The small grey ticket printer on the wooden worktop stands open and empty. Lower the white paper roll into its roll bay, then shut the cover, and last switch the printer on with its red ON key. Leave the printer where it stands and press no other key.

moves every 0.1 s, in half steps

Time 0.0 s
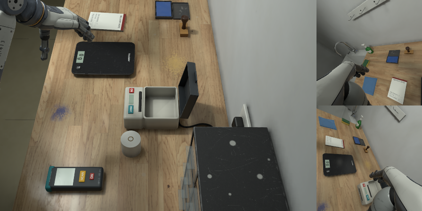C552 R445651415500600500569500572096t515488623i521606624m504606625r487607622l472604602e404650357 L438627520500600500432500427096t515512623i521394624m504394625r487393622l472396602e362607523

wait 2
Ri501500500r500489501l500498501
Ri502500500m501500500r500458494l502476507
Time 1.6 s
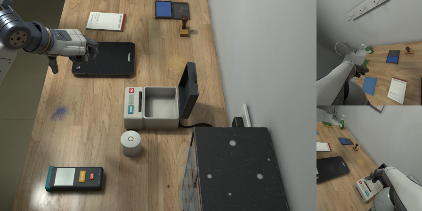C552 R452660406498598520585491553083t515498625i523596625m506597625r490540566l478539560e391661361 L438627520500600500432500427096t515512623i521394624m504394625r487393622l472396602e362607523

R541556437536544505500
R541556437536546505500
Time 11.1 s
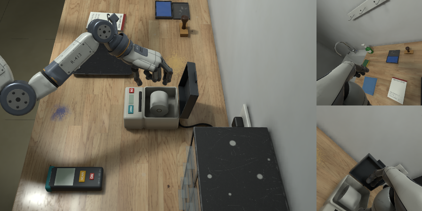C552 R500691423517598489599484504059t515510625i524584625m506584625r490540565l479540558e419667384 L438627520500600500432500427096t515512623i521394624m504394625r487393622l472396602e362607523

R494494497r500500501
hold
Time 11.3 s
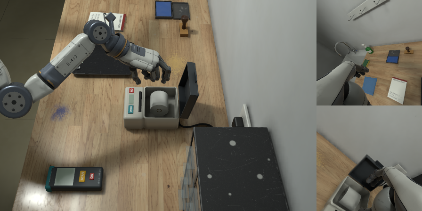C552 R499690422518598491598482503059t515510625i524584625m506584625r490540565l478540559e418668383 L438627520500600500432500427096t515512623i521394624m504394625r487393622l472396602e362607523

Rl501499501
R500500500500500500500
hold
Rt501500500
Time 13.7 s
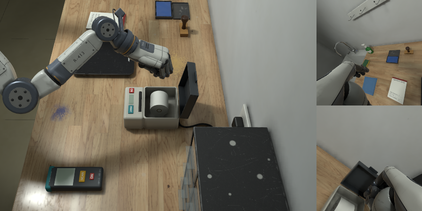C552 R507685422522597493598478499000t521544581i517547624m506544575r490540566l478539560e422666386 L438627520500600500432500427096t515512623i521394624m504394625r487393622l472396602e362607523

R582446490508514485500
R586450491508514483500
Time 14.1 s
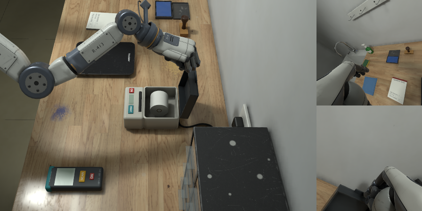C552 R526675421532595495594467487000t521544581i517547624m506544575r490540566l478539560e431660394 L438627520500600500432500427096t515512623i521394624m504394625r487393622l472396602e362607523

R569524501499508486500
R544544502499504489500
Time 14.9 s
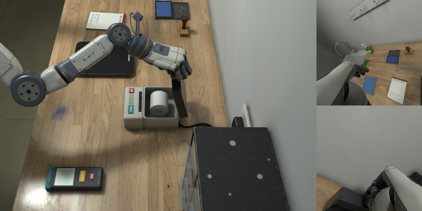C552 R520684420539592493590461484000t521544581i517547624m506544575r490540566l478539560e424667392 L438627520500600500432500427096t515512623i521394624m504394625r487393622l472396602e362607523

R428516500502500504500
R431526499500500506500
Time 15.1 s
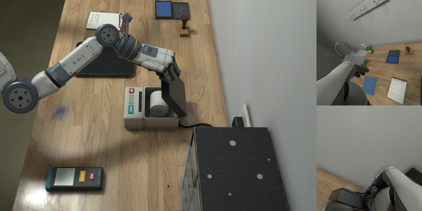C552 R512686420538592494591462483000t521544581i517547624m506544575r490540566l478539560e420669388 L438627520500600500432500427096t515512623i521394624m504394625r487393622l472396602e362607523

R436536499500500506500
R443544500
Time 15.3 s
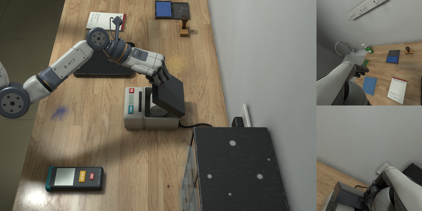C552 R507688420537593494591463483000t521544581i517547624m506544575r490540566l478539560e414672386 L438627520500600500432500427096t515512623i521394624m504394625r487393622l472396602e362607523

R449552500500500506500i500502501
R457554499
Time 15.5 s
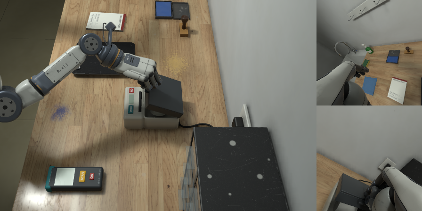C552 R500695420535594494592465483000t521544581i517548625m506544575r490540566l478539560e409674385 L438627520500600500432500427096t515512623i521394624m504394625r487393622l472396602e362607523

R467546500
R477534498500500503500
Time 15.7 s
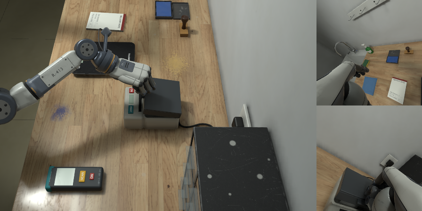C552 R497699420535594494592465483000t521544581i517549625m506544575r490540566l478539560e405676385 L438627520500600500432500427096t515512623i521394624m504394625r487393622l472396602e362607523

R490518499i500499500
R497508500
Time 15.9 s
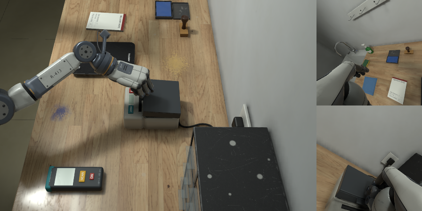C552 R496701419534594494592466483000t521544581i517549625m506544575r490540566l478539560e403676384 L438627520500600500432500427096t515512623i521394624m504394625r487393622l472396602e362607523

R499504501
R500504500
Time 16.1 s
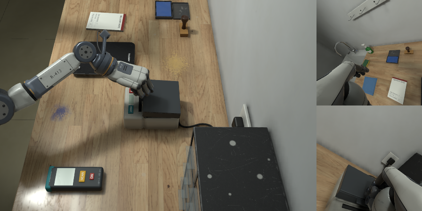C552 R495702420534594494593466483000t521544581i517547624m506544575r490540566l478539560e403676385 L438627520500600500432500427096t515512623i521394624m504394625r487393622l472396602e362607523

R500504500
R500504500
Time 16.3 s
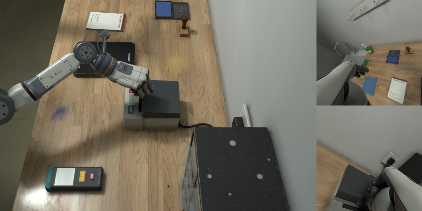C552 R495702420533594494593466483000t521544581i518547624m506544575r490540566l478539560e403676385 L438627520500600500432500427096t515512623i521394624m504394625r487393622l472396602e362607523

R500504500
R500504500
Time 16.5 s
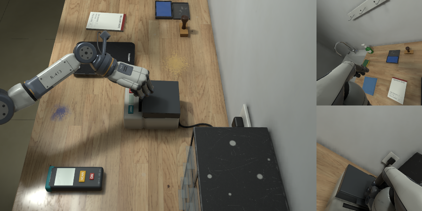C552 R495703420533594494593466483000t521544581i518547624m506544575r490540566l478539560e403676385 L438627520500600500432500427096t515512623i521394624m504394625r487393622l472396602e362607523

R500504500
R500504500
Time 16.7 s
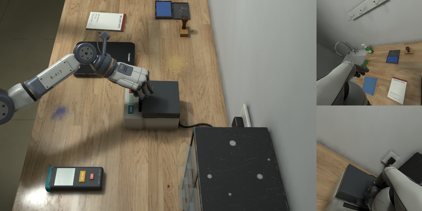C552 R495703420533594494593466483000t521544581i518547624m506544575r490540566l478539560e403677385 L438627520500600500432500427096t515512623i521394624m504394625r487393622l472396602e362607523

Re503496494
R500502500
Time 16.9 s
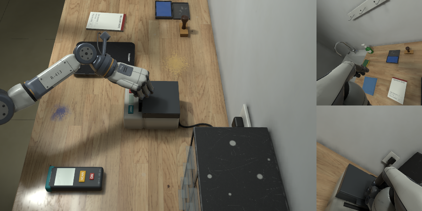C552 R495703420533594494593466483000t521544581i518547624m506544575r490540566l478539560e403676384 L438627520500600500432500427096t515512623i521394624m504394625r487393622l472396602e362607523

R501504499
hold
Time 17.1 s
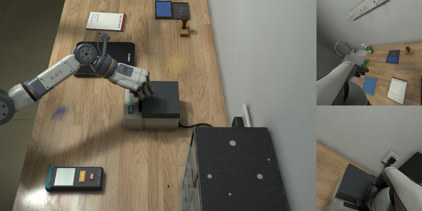C552 R496704419533594494593466483000t521544581i518547624m506544575r490540566l478539560e403676384 L438627520500600500432500427096t515512623i521394624m504394625r487393622l472396602e362607523

R500502500
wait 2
R493486505
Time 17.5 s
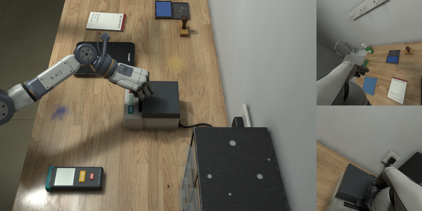C552 R496704419534594494593466483000t521544581i518547624m506544575r490540566l478539560e403676384 L438627520500600500432500427096t515512623i521394624m504394625r487393622l472396602e362607523

R482472511
R465476527
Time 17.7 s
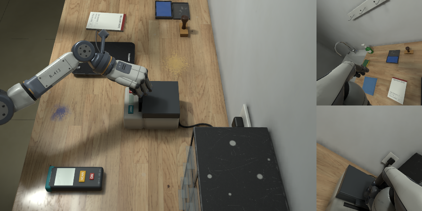C552 R494701421534594494593466483000t521544581i518547624m506544575r490540566l478539560e403676384 L438627520500600500432500427096t515512623i521394624m504394625r487393622l472396602e362607523

R451494545
R453514546
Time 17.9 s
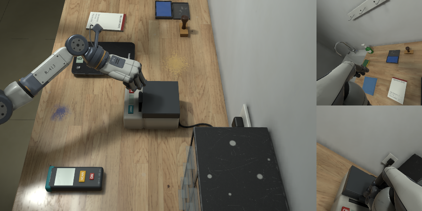C552 R490700424534594494593466483000t521544581i518547624m506544575r490540566l478539560e400678386 L438627520500600500432500427096t515512623i521394624m504394625r487393622l472396602e362607523

R461530537
R478540521e482508508
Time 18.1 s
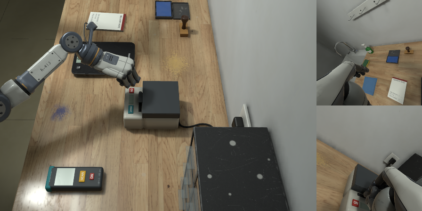C552 R485702429534594494592466483000t521544581i518547624m506544575r490540566l478539560e397680388 L438627520500600500432500427096t515512623i521394624m504394625r487393622l472396602e362607523

R493540507
R500530500
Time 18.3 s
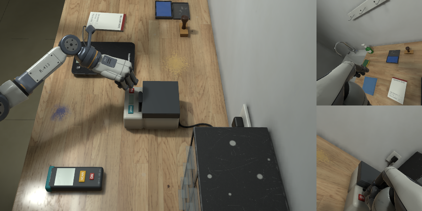C552 R483706430534594494592466483000t521544581i518547624m506544575r490540566l478539560e396680389 L438627520500600500432500427096t515512623i521394624m504394625r487393622l472396602e362607523

R500518500
R500512500
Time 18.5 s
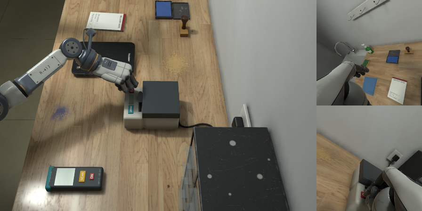C552 R483709430534594494593466484000t521544581i518547624m506544575r490540566l478539560e395680389 L438627520500600500432500427096t515512623i521394624m504394625r487393622l472396602e362607523

R500512500
hold
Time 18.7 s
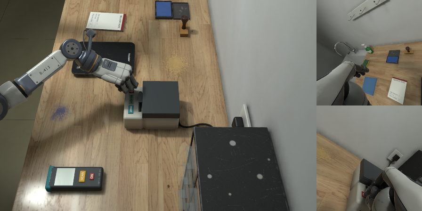C552 R483710431534594494592465483000t521544581i518547624m506544575r490540566l478539560e395680389 L437627520500600500432500427096t515512623i521394624m504394625r487393622l472396602e362607523

R500504500
R500490500
